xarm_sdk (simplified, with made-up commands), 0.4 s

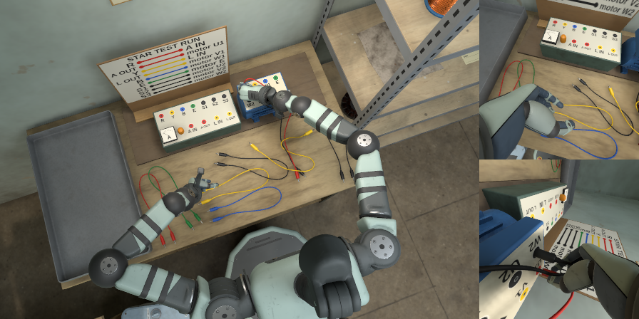R 729 -69 1004, 77 -6 -63, 12 99 5, 1, tips 11 29 104, 14 47 106, 5 38 53, -9 36 47. L 425 151 1012, -7 -76 -65, -57 -51 65, 17, tips 12 -19 105, 13 -60 105, 6 -37 63, -9 -34 56. Base. Camera 180 129 2268, 23 -7 -97, -32 -95 0
right.set_servo_cartesian([728.6, -68.5, 1003.6, 175.4, 50.7, 169.5])
right.set_gripper_position(9)
right.move_thumb(11.0, 28.9, 104.1)
right.move_index(14.1, 46.8, 106.0)
right.move_middle(5.4, 38.0, 52.6)
right.move_ring(-8.5, 35.8, 46.7)
left.set_servo_cartesian([425.0, 150.8, 1011.6, 135.2, -23.4, -26.8])
left.set_gripper_position(181)
left.move_thumb(12.3, -18.6, 104.6)
left.move_index(12.6, -60.1, 105.2)
left.move_middle(5.5, -36.6, 62.5)
left.move_ring(-8.7, -33.8, 55.7)
base.move(0.0, 0.0, 0.0)

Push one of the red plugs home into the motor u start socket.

right.set_servo_cartesian([729.2, -67.6, 1000.9, 175.5, 50.7, 169.5])
right.set_gripper_position(0)
right.move_thumb(14.6, 48.2, 96.7)
right.move_index(17.3, 25.6, 96.5)
right.move_ring(-8.5, 35.9, 46.6)
left.set_servo_cartesian([425.2, 150.6, 1011.7, 135.2, -23.4, -26.8])
left.set_gripper_position(182)
left.move_thumb(12.1, -18.8, 104.9)
left.move_index(12.9, -60.7, 104.9)
left.move_middle(5.5, -37.2, 62.7)
left.move_ring(-8.8, -33.8, 55.4)
base.move(-0.1, -0.1, 0.0)
